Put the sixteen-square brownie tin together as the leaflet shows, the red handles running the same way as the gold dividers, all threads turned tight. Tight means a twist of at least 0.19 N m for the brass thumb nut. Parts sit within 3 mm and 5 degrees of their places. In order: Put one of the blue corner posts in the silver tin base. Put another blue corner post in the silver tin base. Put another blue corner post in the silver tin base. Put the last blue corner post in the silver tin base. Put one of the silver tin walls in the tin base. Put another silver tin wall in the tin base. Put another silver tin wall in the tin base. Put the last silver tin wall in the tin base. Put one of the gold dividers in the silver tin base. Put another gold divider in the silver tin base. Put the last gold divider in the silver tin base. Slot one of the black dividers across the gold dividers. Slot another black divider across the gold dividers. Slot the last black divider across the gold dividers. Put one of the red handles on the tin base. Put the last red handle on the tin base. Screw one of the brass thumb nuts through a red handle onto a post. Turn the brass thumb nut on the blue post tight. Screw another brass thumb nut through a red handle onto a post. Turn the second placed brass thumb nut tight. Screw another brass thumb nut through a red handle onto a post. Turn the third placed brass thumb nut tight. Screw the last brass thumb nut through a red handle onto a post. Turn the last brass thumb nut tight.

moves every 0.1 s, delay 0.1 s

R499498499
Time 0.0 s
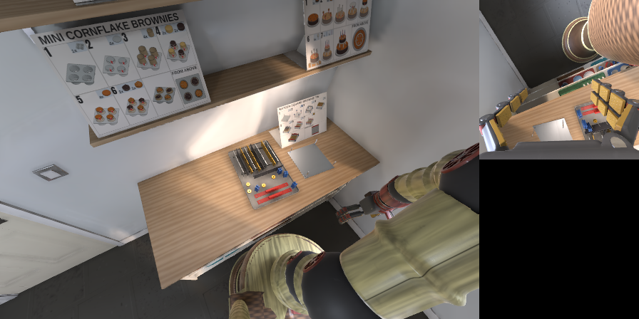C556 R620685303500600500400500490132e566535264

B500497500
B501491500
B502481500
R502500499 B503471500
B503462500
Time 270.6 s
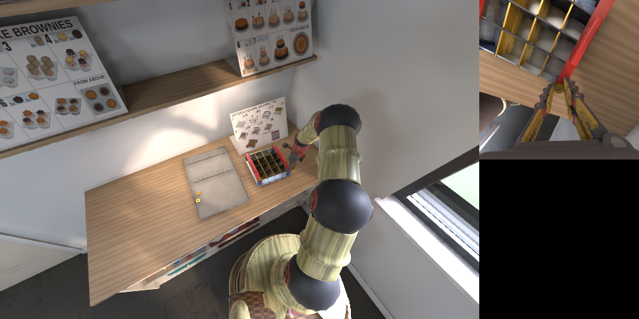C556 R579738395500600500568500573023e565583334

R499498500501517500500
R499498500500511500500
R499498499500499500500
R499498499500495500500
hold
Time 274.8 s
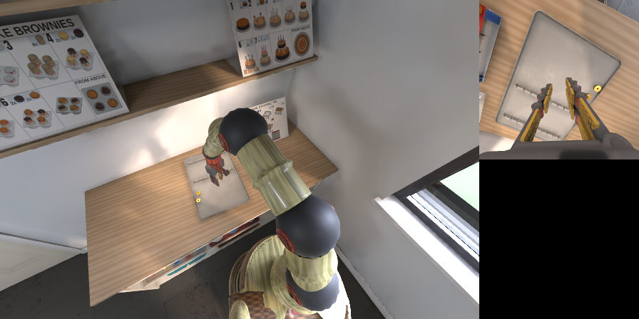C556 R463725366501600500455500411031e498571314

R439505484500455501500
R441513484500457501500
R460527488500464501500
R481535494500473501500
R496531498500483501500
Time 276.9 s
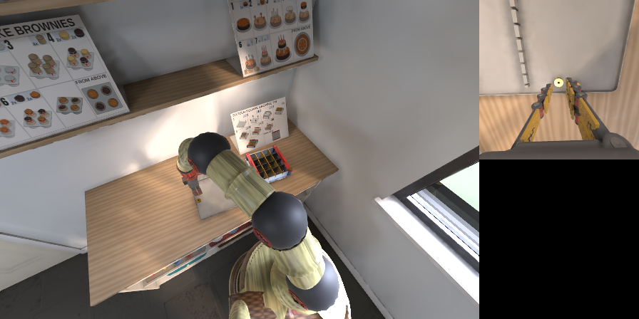C556 R436744360500600500539500408031e480591316

R500517501500501501484
R501509499
hold
hold
hold
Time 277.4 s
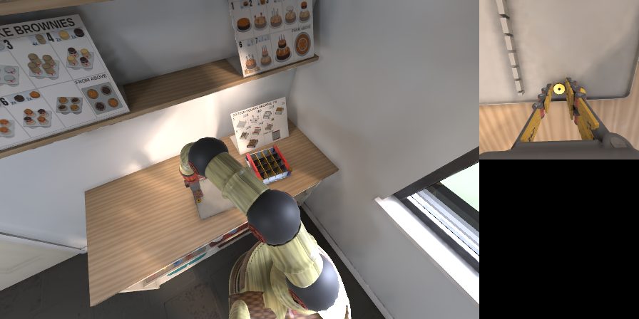C556 R436751360500600500537500407024e480595316

hold
hold
hold
hold
hold
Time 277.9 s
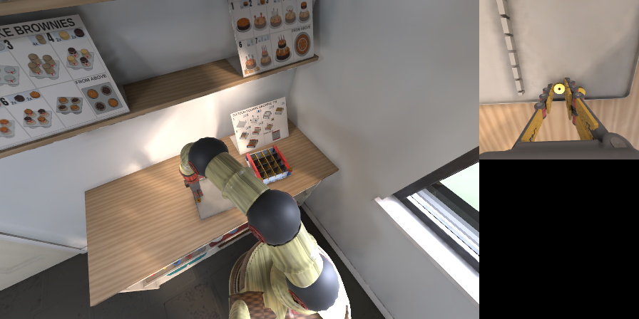C556 R436751360500600500537500407023e480595316

R501487499
R501475499
R501465499
R502462498
R502458500500499499500
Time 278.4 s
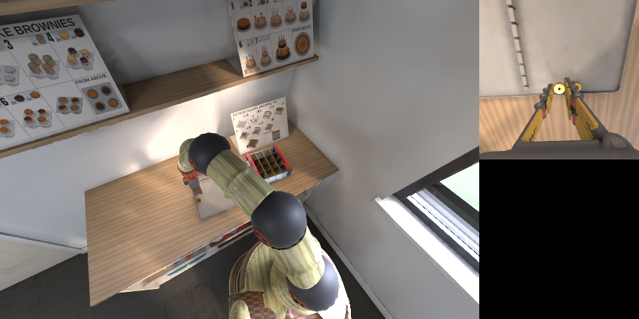C556 R436739360499600500537500407023e483586314

R505459503500497499500
R521466516499493500500
R539475531499488500500
R552486542499484500500
R556493546500481500500
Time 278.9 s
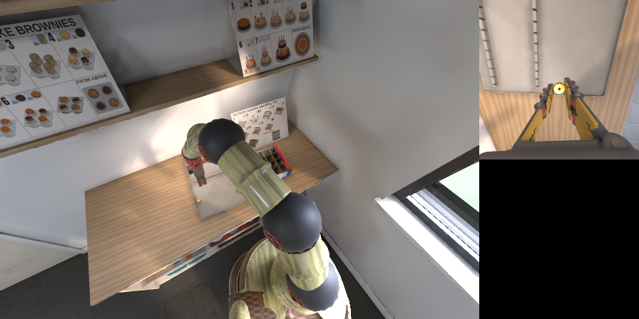C556 R450724372499600499552500415023e494576317

R557498546501478499500
R556498546501476499500
R556498546501475499500
R556498546501475500500
R557498546501475500500
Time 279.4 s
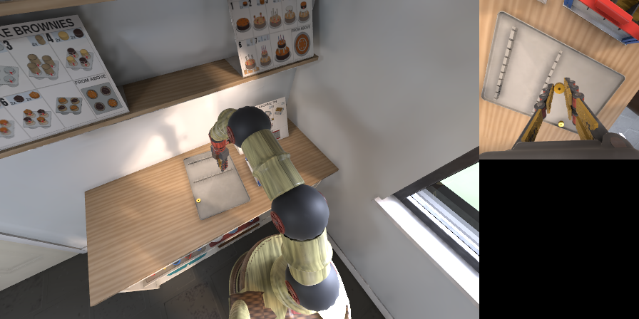C556 R478724396499600499583500444023e510579329

R557498546501476499500
R557499547502478499500
R556503545501480500500
R549508540501484500500
R540513532501488499500
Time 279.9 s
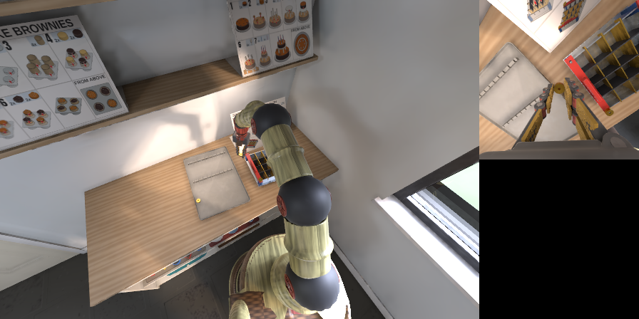C556 R506726419499600499598501478023e525588340

R525514519502492499500
R512513508
R503507501501498500500
hold
hold
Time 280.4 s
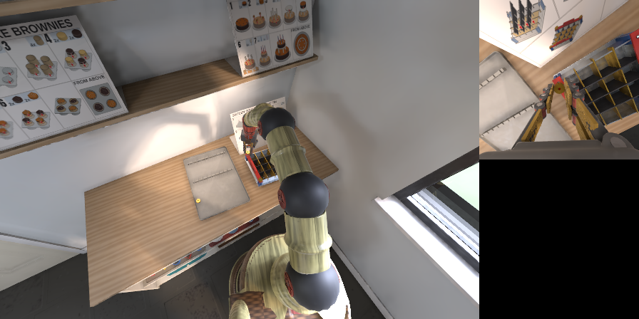C556 R513732424500600500599500486023e528594344

hold
R501499500
R500500500
R500502500
R500502499
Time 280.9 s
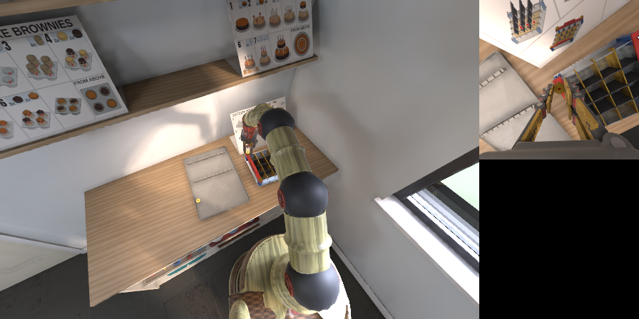C556 R512733425500600500599500486023e528595344

R500501499
R501500499
R501501499
hold
R501500500
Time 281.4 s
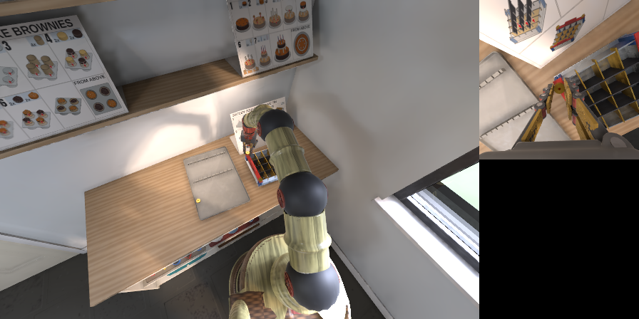C556 R512734425500600500599500486023e528596345

R501499499
R500499498
hold
R501499498
R502499498
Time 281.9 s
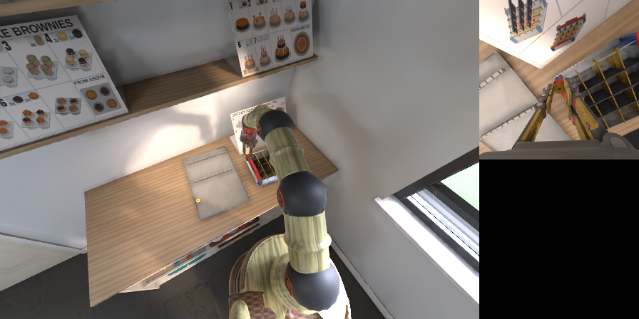C556 R512734425500600500599500486023e527596345

hold
R502499499
R502500499
R501500500
R500501499
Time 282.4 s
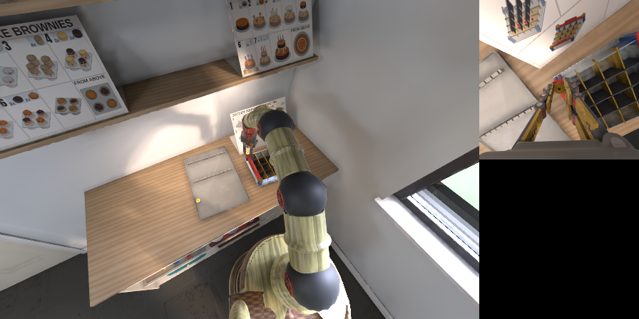C556 R512735425500600500599500486023e528597345

R500502499
R501502499
hold
R501498499
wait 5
R500498499500525500500
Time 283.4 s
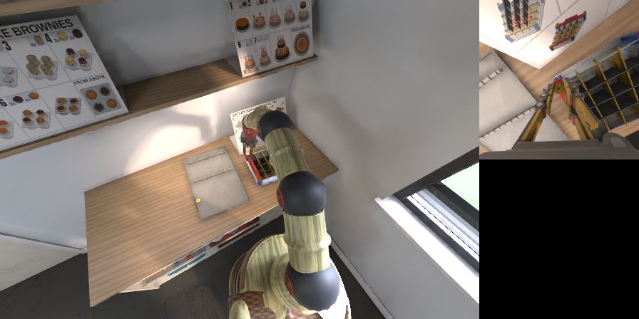C556 R512736425500600500599500486023e527598345

R500498499500549500500
R500498499501560500500
R500498499500561500500
R500498499500561500500
R500498499500561500500
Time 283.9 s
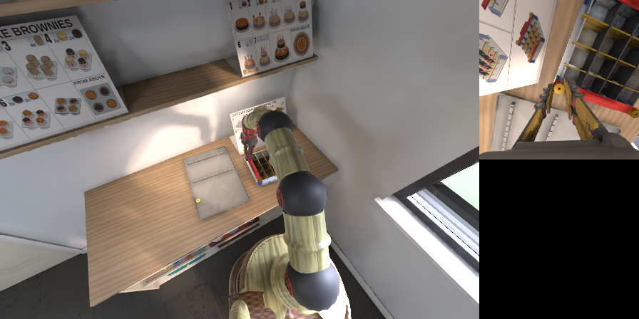C556 R512737425500600500552500415023e527598345

R500498499500561500500
R500498499500561500500
R500498499500561500500
R500498499500561500500
R499498499501561501500
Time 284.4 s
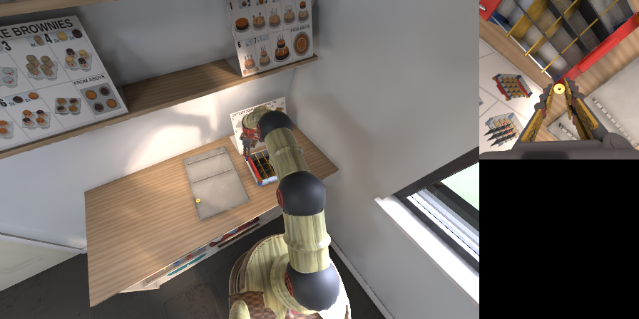C556 R512737425501600499449500414023e527598346

R499498499501562501500
R499498499500562500500
R499498500500561500500
R499498500500561500500
R499498500501561500500
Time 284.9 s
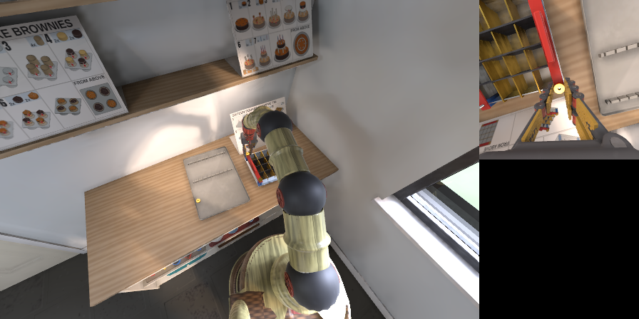C556 R512737424500600499400500507023e527598346

R499498500501561500500
R499498500501561500500
R499498500501561500500
R499498500500561500500
R500498500500561500500
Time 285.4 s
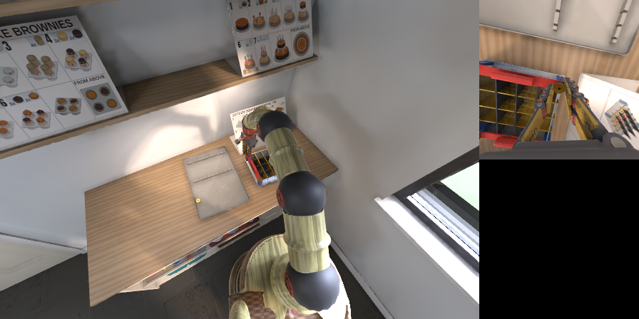C556 R512737425500600500460500592023e527598346

R500498500501561500500
R500498500501562500500
R500498500501562500500
R500498500501561500500
R500498500501557500510
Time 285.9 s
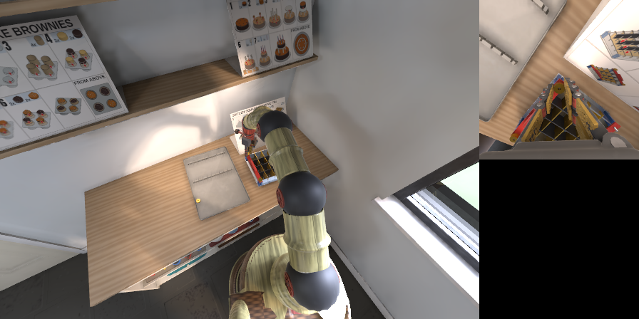C556 R512737425500600500564500577023e527598346

R500498500500537500508
hold
hold
R501498499501500500500
hold
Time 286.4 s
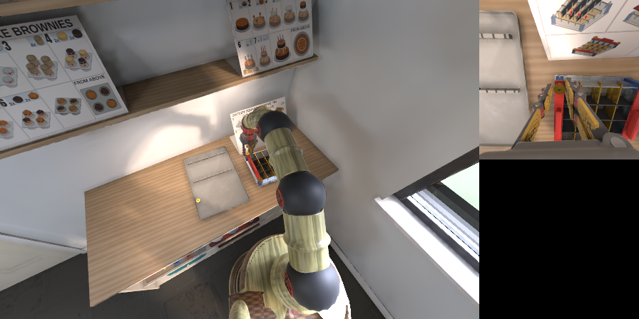C556 R512737425500600499590500543033e527598345

R502498498500496500500
R501498498500476500500
R501499499500454501500
R501498499500442501500
R502498499500439500500
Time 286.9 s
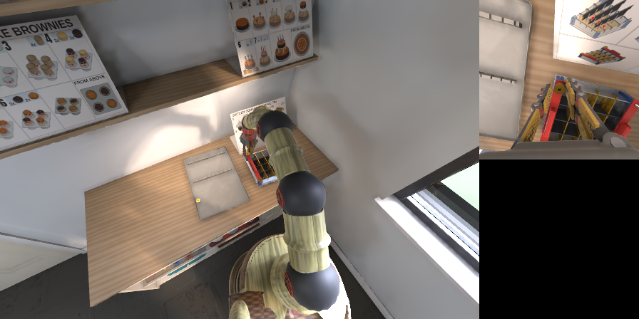C556 R512737425500600500564500577031e528598346

R501498499501439500500
R501498498500439500500
R501498498500439500500
R501498499500439501500
R501498499500440501500
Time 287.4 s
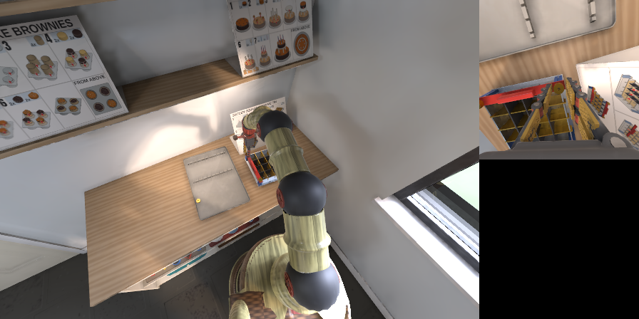C556 R512737425500600500460500591031e528598345

R502498499500440500500
R501498499500439500500
R501498499500439500500
R501498499500439500500
R501498499500439500500
